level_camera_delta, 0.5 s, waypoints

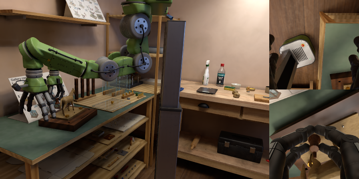R -492 397 1355, 1 100 -1, 65 0 76, 0, tips 18 -6 146, 18 7 146, -18 15 146, -18 -16 146. L -380 311 834, 0 100 0, -88 0 48, 126, tips 18 74 147, 18 -74 147, -18 -74 147, -18 74 147. Base. Camera 1356, 1 23 97, 100 -4 0

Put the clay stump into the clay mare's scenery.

R504527430501452502501t500503499i500496498m500496499r500504498 B500500500
